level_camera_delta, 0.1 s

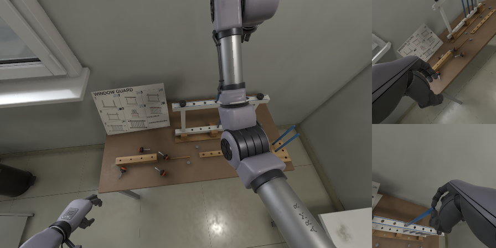R 150 363 501, 0 100 0, 15 0 99, 0, tips 15 36 108, 22 56 110, 5 45 63, -12 43 56, -28 40 51. L -357 728 23, 1 100 0, -15 0 -99, 41, tips 15 -19 124, 23 -74 125, 5 -75 126, -11 -40 66, -27 -38 59. Base. Head -6 60. Camera 990, 0 87 50, 100 0 0

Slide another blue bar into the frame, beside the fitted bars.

R500500500t504516491i499485490m500500500r500500500l500500501 L500500500500500500499t500500500i500500500m500499500r500500499l500500500 B500500500
